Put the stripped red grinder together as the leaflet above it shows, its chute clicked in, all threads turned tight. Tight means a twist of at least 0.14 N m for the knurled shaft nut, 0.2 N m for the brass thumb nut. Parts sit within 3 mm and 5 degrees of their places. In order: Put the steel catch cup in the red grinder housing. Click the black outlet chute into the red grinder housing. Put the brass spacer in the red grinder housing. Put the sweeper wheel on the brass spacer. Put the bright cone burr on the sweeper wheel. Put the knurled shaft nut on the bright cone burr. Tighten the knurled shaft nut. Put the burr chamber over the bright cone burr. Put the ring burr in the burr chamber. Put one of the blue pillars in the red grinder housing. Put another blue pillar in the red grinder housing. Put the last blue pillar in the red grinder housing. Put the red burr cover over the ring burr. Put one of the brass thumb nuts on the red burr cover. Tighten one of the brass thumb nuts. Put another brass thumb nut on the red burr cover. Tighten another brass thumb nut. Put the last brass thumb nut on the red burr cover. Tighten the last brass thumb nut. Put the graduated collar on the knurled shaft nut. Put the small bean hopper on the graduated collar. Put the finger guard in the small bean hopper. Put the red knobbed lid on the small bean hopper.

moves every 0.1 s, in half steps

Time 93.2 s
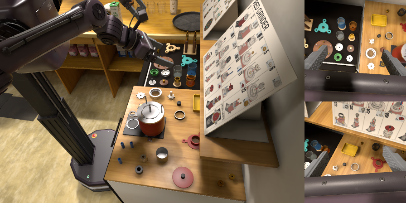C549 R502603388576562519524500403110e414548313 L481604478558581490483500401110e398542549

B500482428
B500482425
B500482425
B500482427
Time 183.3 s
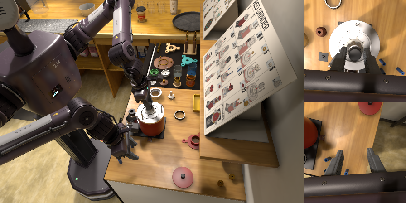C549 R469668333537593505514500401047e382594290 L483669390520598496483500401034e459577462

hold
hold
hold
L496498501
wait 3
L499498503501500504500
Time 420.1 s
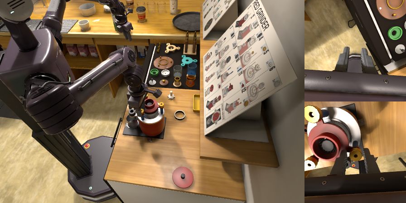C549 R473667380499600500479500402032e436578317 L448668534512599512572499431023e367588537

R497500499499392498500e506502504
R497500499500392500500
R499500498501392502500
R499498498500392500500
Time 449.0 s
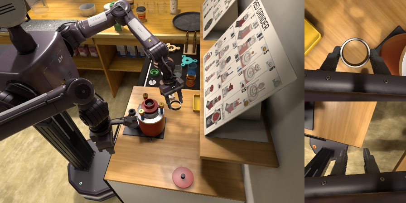C549 R448659333500600500519500402032e386579293 L514688406519593468413500450058e454600482

L460406501501502502500
L457406500
L454406497
L449408492500504500500
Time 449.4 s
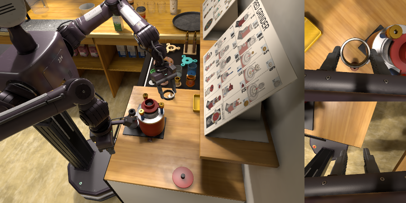C549 R448659333500600500519500402032e386579293 L504667405519593467413500451058e449590488

L445412486501506502500e476456503
L439426471501510502500
L433442456500512500500
L433470447500514500500
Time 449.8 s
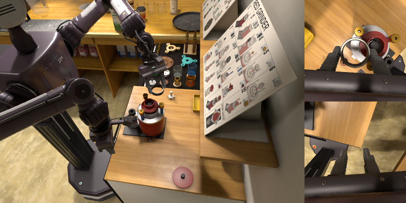C549 R448659333500600500519500402032e386579293 L491652398516593466409501458058e444582488

L440494447501516502500
L455518458499512503500
L472530474498508501500
L487528490
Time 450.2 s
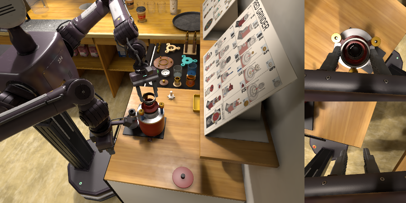C549 R448659333500600500519500402032e386579293 L483657389513593465406500465058e446583484

L494520500
L497512503
hold
L499498503
hold
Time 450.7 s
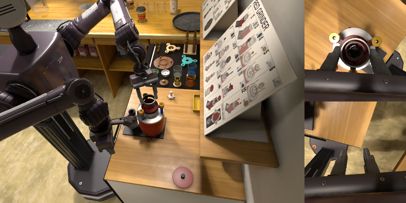C549 R448659333500600500519500402032e386579293 L483659389513593465406500465058e447584483

hold
L497498503
L498498505
hold
L497500503
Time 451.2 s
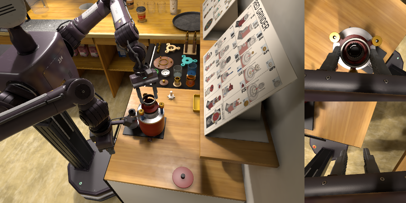C549 R448659333500600500519500402032e386579293 L483659390513593465406500465058e447584484

L496506501
L498508501
L499508503
L499506503
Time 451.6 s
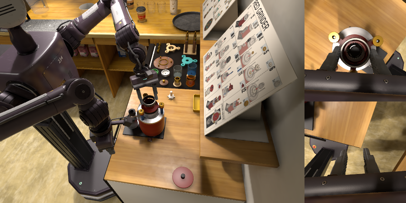C549 R448659333500600500519500402032e386579293 L483661390513593465406500465058e447585484

L497504503
L497504503
L497508503
L498510501
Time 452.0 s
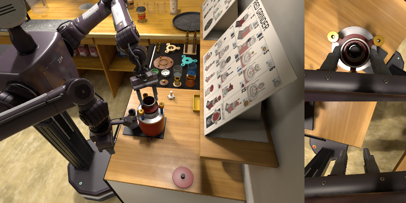C549 R448659333500600500519500402032e386579293 L483663390513593465406500465058e447585484

L498510501
L499510503
L497510503
L497508503
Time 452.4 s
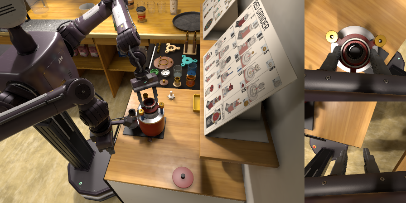C549 R448659333500600500519500402032e386579293 L483665389513593465406500465058e448587484

L497508503
L499506503
L498504501
hold
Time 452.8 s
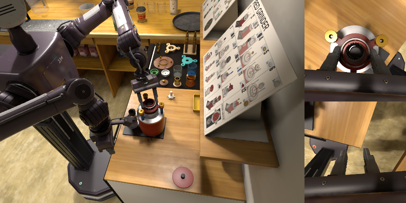C549 R448659333500600500519500402032e386579293 L483667389513593465406500465058e448587483

hold
hold
L497500503499500498510
L499500503499500498509
hold
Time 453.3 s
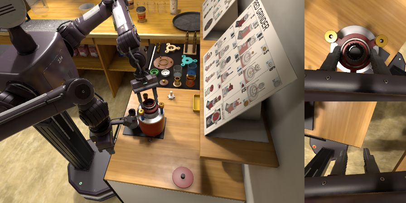C549 R448659333500600500519500402032e386579293 L483667389513593465406500465059e448587484

hold
hold
hold
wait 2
R513504506500502496540 L497480503
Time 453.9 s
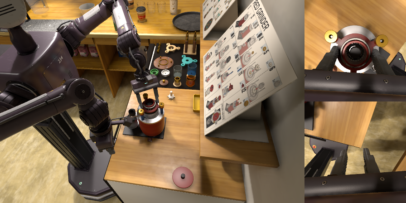C549 R448659333500600500519500402032e386579293 L483667389513593465406500465067e448587484

R532512511502502488540 L499462507500498500500e489480500
R557520518503502481540 L501452523500494500500
R576526523504504477540 L501456545500488500500
R590532526504506473540 L507478575500478500500
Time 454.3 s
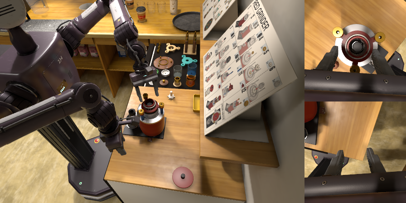C549 R460664336512599502517500401053e391581294 L483658394515593466408500461067e445583488

R596534528505506470540e545530504 L509504598501470502500
R596532528505506470540e547534505 L510518606500468500500
R597532526505508470538e548526511 L509522607500468500500
R596532524504506468500 L508522605500468500500
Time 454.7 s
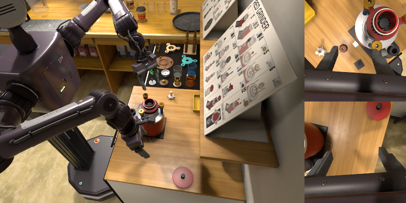C549 R482671342533594504512500401100e400587296 L486661416522593470420500440067e438587504

R596532524502506469500e549536515 L508520605500468500500
R596532524502506469500e552546516 L507518597500472500500
R596530524502506469500 L507518586503474501500
R595528522502506469500 L505516571503478501500
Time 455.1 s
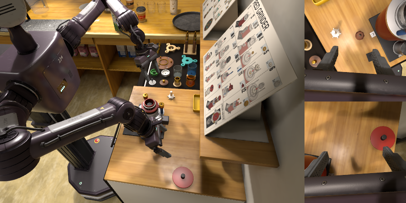C549 R503679347553585504508500400110e411595299 L488665437528593475435500424067e430594518

R596528517503506471500 L504512557500482500500
R597526515501506471500 L501506540500488500500
R597524515500504474500 L500504526502492499500
R597520510502504478500e551538551 L498502512
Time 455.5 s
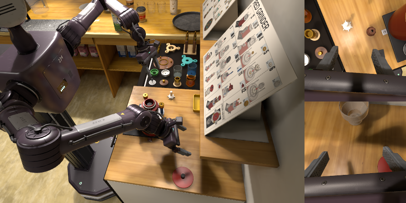C549 R525685350569573502504500400110e421603307 L489667447531593479443500418067e426597523

R597516504501504480500e548538554 L499500503500498500500e500492496
R589510501500502485500e543538554 L497498499e502490495
R579506498499502487500 Le505496496
R564504498500502489500
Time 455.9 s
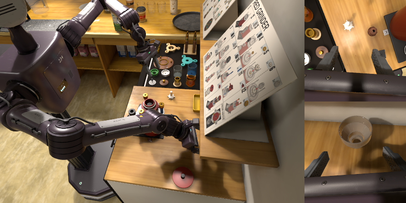C549 R545688351576565501501500400110e430610318 L489667447531593479444500417067e425596523

R549504499
R535500497500500496500
R523498497500500496500
hold
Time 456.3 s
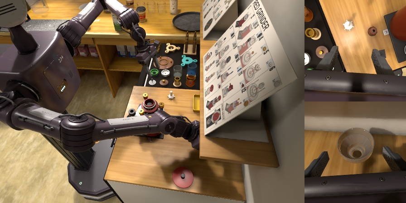C549 R554689351578562501501500400110e434615324 L489668448531593479444500417067e425597523

R499498498
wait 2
R497498499
hold
L497498497
hold
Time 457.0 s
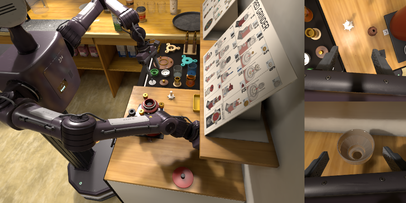C549 R554689351579562501501500400110e434615324 L489667447531593479444500417067e425596523

L497498497
hold
hold
R507506497
R520516496
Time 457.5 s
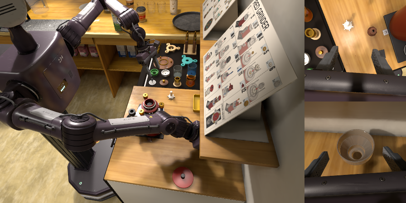C549 R555690351579562501501500400110e434616325 L489667447531593479444500417067e425596522

R527524498
R528524500
R523520499
R519516499499502498500
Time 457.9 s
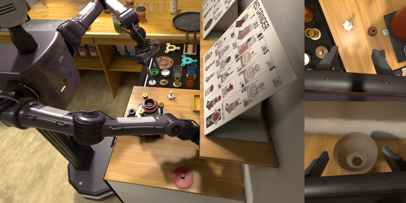C549 R562695351579562501501500400110e437624335 L489668447531593479444500417067e425596522

R514510498
R508506499
hold
hold
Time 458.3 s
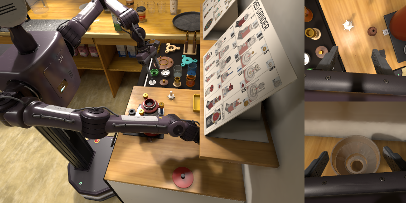C549 R565697351579562500500500400110e438629341 L489667447531593479444500417067e425596523

hold
hold
R493498499500500500460
R493498499500500500460
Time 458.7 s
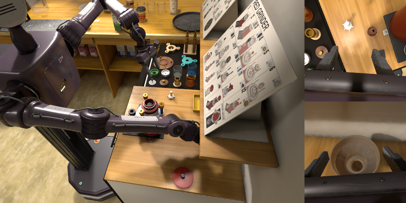C549 R565697350579561500500500400110e438629341 L489667447531593479444500417067e425596522

R493498499500500500460
hold
hold
hold
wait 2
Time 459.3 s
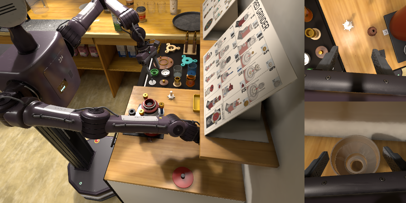C549 R565697350579562500500500400104e438629342 L489667447531593479444500417067e425596523

R493496499500500500460
R493496499500500500460
R493496499500500500490
R493496499500500500490
R493496499502500499490
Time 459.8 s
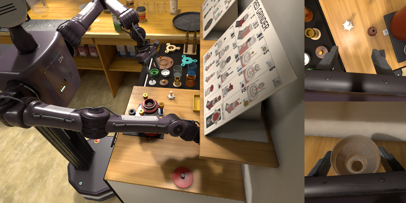C549 R565697351579562500500500400090e438629342 L489667447531593479444500417067e425596523

hold
hold
hold
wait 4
R490496497
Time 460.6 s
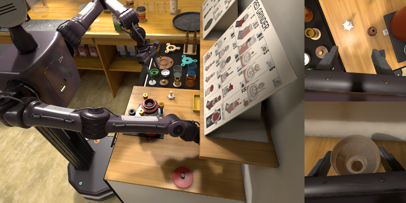C549 R565697351579562500500500400090e438629341 L489667447531593479444500417067e425596523

hold
R490496497
hold
hold
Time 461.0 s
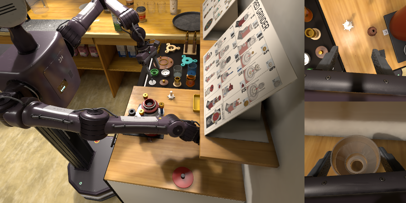C549 R564697351579562500500500400090e438628340 L489667447531593479444500417067e425596523

R494494496
R494480496
R490466496
R466462496
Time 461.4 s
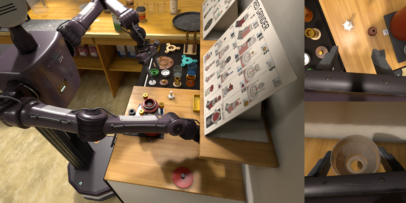C549 R563693350579562500500500400090e438625337 L489668447531593479444500417067e425596523

R442466495500502500500e482456423 L497498497
R422470493e470460415
R406478493500502500500
R396484493500504500500
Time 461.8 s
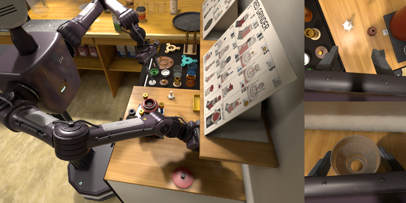C549 R546687349579561498498500400090e431614318 L489667447531593479444500417067e425597522

R395486495500504500500
R395486495
R397480496500502500500
R400468499e453474454
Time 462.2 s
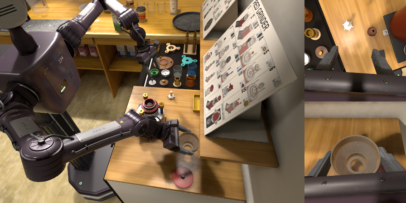C549 R523683348579561497496500400090e419609303 L489667447531593479444500417067e425597522

R406456501
R413442505
R424430509499498503500
R434422514499496503500
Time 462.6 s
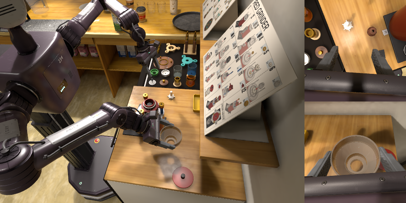C549 R505669350579561497497499400090e408602294 L489667447531593479444500417067e425597522

R440416518500496500500e467466487
R444412521500494500500e468464491
R444412522501494502500e473464496
R446414526501496502500e477460503
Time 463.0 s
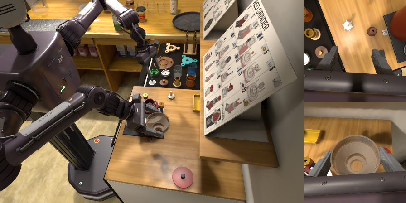C549 R493651355579561501502500400090e400595291 L489667447531593479444500417067e425596522

R446416531500496500500
R449422544500496500500
R453432560498496501500e509440537
R469454579e533432560
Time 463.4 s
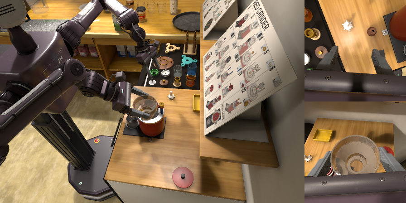C549 R483635365579561503505499400090e397585295 L489667447531593479444500417067e425596522

R487480596500502500500e558440584
R500504597501504502500e568456593
R506516588500504500500e560464594
R505524565500504500500e545476579
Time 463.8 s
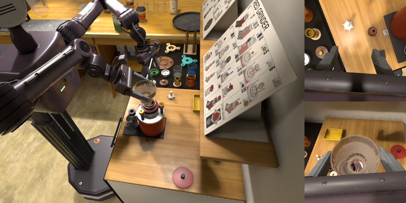C549 R484637386579562501502499400090e410573314 L489668447531593479444500417067e426596522

R501532540e533492556
R497532519
R497526503502500499500
R497516497
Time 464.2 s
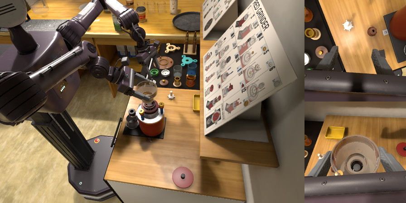C549 R484643390579562501501500400090e415573322 L489667447531593479444500417067e426596522

hold
hold
hold
R497498499
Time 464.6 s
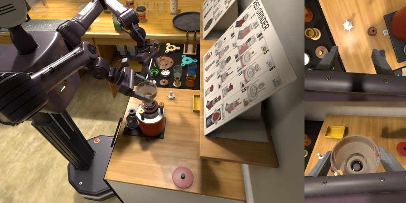C549 R484644390579562501501500400090e416573322 L489668447531593479444500417067e425596522

hold
R501500497
hold
R499500498
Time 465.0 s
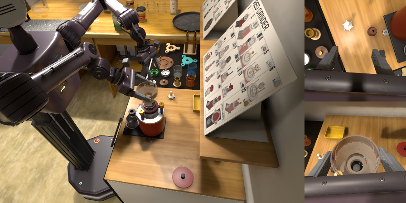C549 R485644389579562501501500400090e416573322 L489667447531593479444500417067e425596522

hold
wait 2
R498498501
R499498503
hold
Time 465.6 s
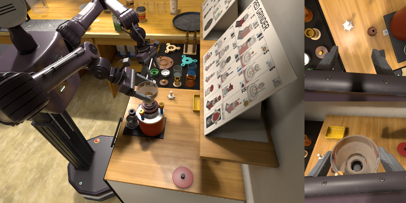C549 R485644390579562501501500400090e416574323 L489667447531593479444500417067e425596522

R497500499
R497504499
R497508497
R497508497
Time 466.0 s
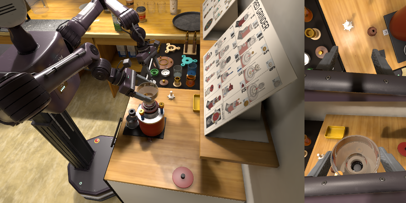C549 R485646390579562501501500400090e417574323 L489667447531593479444500417067e425596522

R497506499
R497504499
R497504499
R497506499
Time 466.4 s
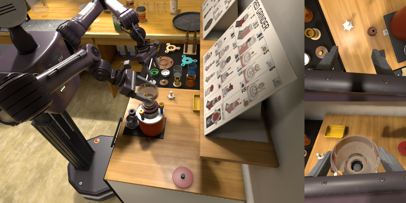C549 R485647390579562501501500400090e417575323 L489667447531593479444500417067e425596522

R497508497
R497508497
R495506498
R496504500
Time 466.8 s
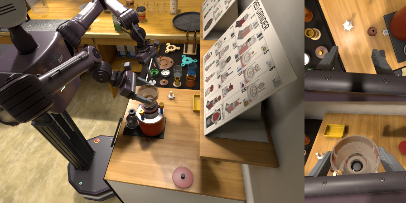C549 R485649390579561501501500400090e418575323 L489667447531593479444500417067e425596522

hold
hold
R497502499500500500510
hold
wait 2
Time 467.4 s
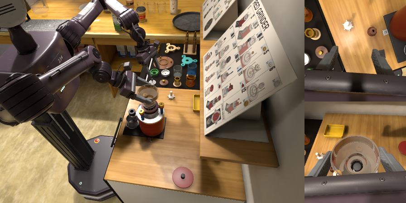C549 R485649390579561500501499400094e418575324 L489667447531593479444500417067e425596522

hold
hold
R497498497
hold
hold
